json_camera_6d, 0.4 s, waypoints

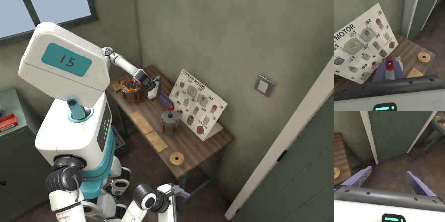R 86 405 809, 61 51 61, 6 73 -68, 128. L 23 -39 1231, 65 57 51, -13 73 -67, 22. Camera 1891, 0 -68 -73
{"right": {"position": [0.086, 0.405, 0.809], "rotation": [0.793, -0.450, -0.411, 0.063, 0.732, -0.679], "gripper": 0.128}, "left": {"position": [0.023, -0.039, 1.231], "rotation": [0.753, -0.368, -0.545, -0.126, 0.733, -0.668], "gripper": 0.022}}

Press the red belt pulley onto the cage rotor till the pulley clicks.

{"right": {"position": [0.086, 0.405, 0.810], "rotation": [0.793, -0.450, -0.411, 0.064, 0.732, -0.679], "gripper": 0.128}, "left": {"position": [0.024, -0.026, 1.239], "rotation": [0.750, -0.363, -0.552, -0.141, 0.728, -0.670], "gripper": 0.000}}
